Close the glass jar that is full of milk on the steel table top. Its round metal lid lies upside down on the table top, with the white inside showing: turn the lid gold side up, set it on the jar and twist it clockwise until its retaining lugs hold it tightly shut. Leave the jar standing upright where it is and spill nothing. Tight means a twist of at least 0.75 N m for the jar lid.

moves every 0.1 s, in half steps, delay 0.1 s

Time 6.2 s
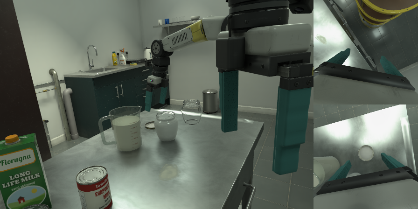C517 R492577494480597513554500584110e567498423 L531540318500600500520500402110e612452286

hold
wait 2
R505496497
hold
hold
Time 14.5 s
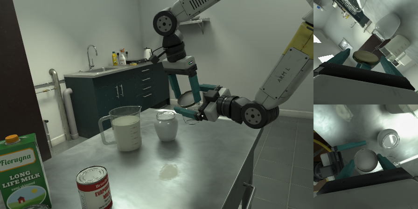C517 R524555438521596517436500577083e587461392 L522555441436500577433550444110e600483349

hold
L504496498501500502464
hold
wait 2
R501498497
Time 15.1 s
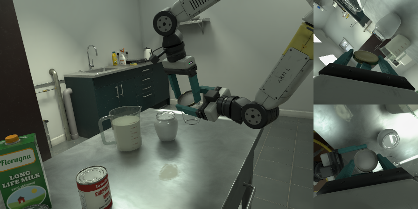C517 R524555438521596517436500577083e587461392 L522554441436500577433549444084e600483349

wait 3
R501498497500500500527
hold
hold
R504498498
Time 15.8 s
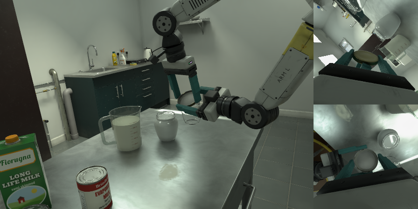C517 R524555438521596518436500577110e586461392 L522554441436500577433549444084e600483349

hold
hold
R500486496 L501498497503500496500
R495462491499500503500 L501498497505500493500
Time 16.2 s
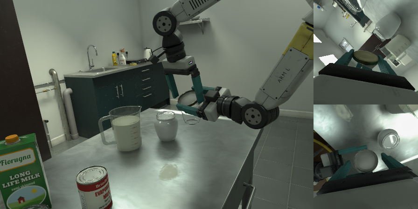C517 R523553437521596517436500577110e586461392 L522554441436500577434551445084e600483349

R492440489 L502498499514500483500
R489426488497500504500 L504498498528500469500
R490426490494500506500 L501498497544500451500
R496436493493500508500 L504498498556502435500
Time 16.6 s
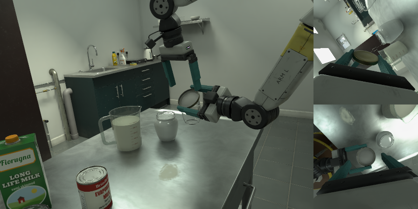C517 R521538435517597514436500577110e589459391 L522555441436500577454580462084e595483345

R504452498493500508500 L504498498562502425500e448510460
R508470502493500508500 L504498498565502423500
R509486504491500509500 L502498499567500422500
R510494506492500511500 L502498499568500420500
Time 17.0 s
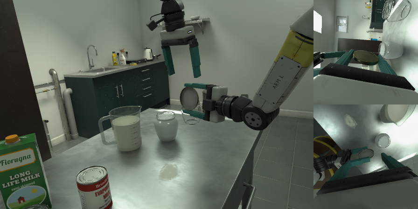C517 R521533436511599510436500577110e593457391 L522555441436500576503600502084e583486336

R512500505492500511500 L502496499568502420500
R514504504492500511500 L504496498569502421500e445538453
R512516505491500509500 L504498498570500423500e447542456
R510528506493500508500 L504498498567500422500e446550455
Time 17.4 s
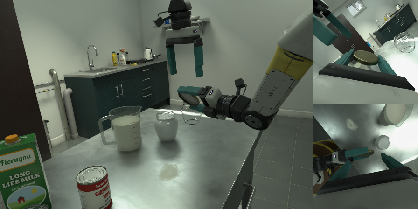C517 R524536437503600503436500577110e598456392 L522555441436500577562559552084e571494325

R507536505495500507500 L501498497560500431500e451550456
R507540501496500505500 L501498497551502443500
R507538501 L502498499540502456500
R504528500499500503500 L502496499528500469500
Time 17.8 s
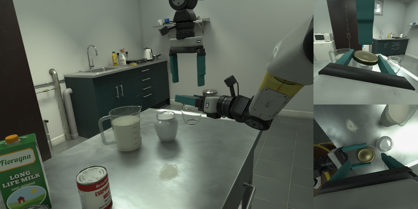C517 R524544438501600500436500577110e598456393 L522555441436500577576512563084e562503317

R504516498 L504496500517500481500
L504498498
hold
R502498499 L504498498500500500500
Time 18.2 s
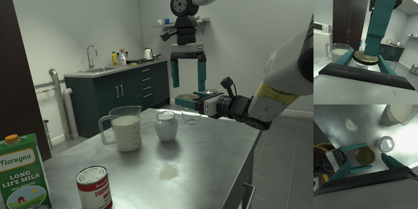C517 R525546438500600500436500577110e599456393 L522554441436500577577500564084e560506315

hold
hold
R502522499
R502546499
R504546498
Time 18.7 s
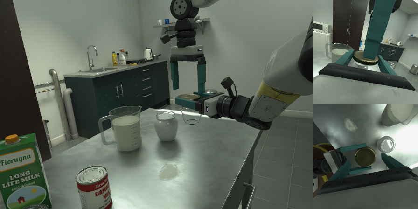C517 R524551438500600500436500577110e597457394 L522554441436500577577500564084e560506315

R504530498
R504514498
hold
hold
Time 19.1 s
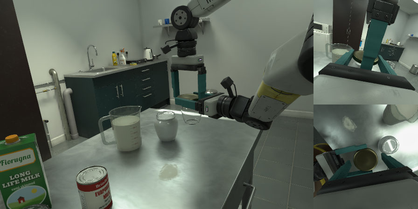C517 R524556438500600500436500577110e596457395 L522554441436500577577500564084e560506315

hold
R504498498500500500460
hold
hold
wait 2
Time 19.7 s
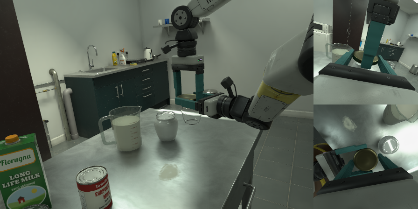C517 R525556438500600500436500577083e596457395 L522554441436500577577500564084e560506315

hold
hold
hold
L502498499500500500526
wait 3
L504498498
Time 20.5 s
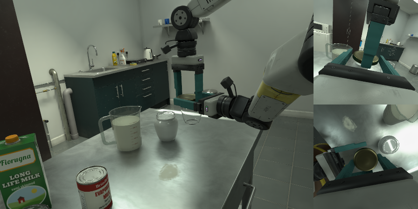C517 R525556438500600500436500577083e596457395 L522554441436500577577500564110e560506315

hold
R491498509 L502510499499500498500
R472500529 L500532500496500497500
R454506550500494500500 L496558505491498491500
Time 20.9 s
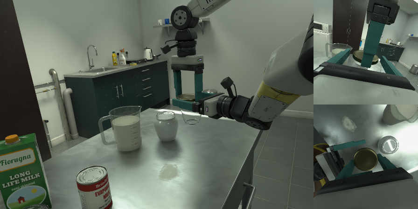C517 R523555440500600500436500577083e593459397 L522556441436501577577500564110e560508316

R441512567500488500500 L489578513482498485500e504514528
R436516571500486500500 L484582520478498480500
R444522565501488502500 L478572526478496480500
R456522549503490501500 L477558524481496483500
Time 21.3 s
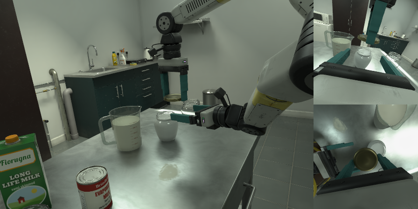C517 R508560456500600499429501571083e579472407 L518575446436521574575500566110e561510323

R471518534503492501500 L482540521486498487500
R483510519501494502500 L489522513491500491500
R495502507
hold
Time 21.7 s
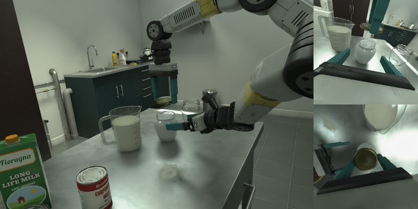C517 R503563462500600500426500567083e574479410 L515581449437531571575500566110e563512327

hold
hold
R501508497 L486506512
R501516497 L470516528500498500500
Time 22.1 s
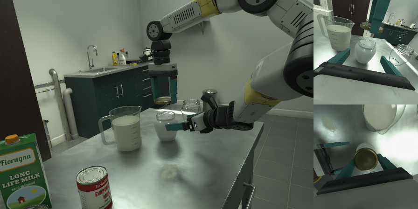C517 R503563462500600500426500567083e574479410 L513582450437531571575500566110e563513328

R501520497 L461522542
R502520499 L457520546
R502516499 L463516541
R504510498 L472512531
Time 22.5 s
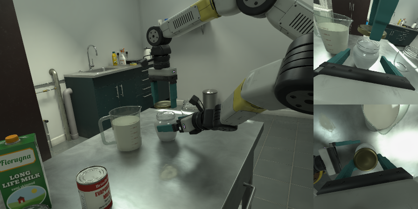C517 R503568462500600500426500567083e573480411 L504587460437531571574500567110e564522337

R503506496 L480508522501500502500
R502504499502500499500 L485504515
L495500507
R504498498
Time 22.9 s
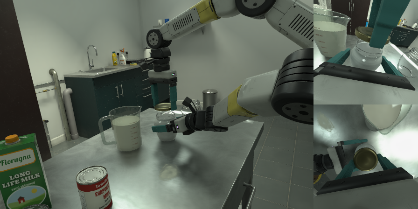C517 R503570462501600501426500567083e573480411 L501588464437531571574500567110e566527340

hold
hold
L502498499500500500474
hold
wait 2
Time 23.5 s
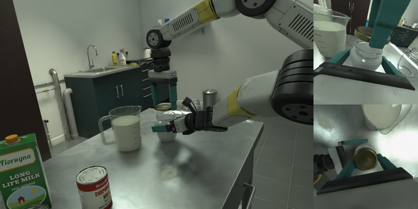C517 R503570462501600501426500567083e573480411 L501588464437531571575500567100e566527340

hold
hold
hold
hold
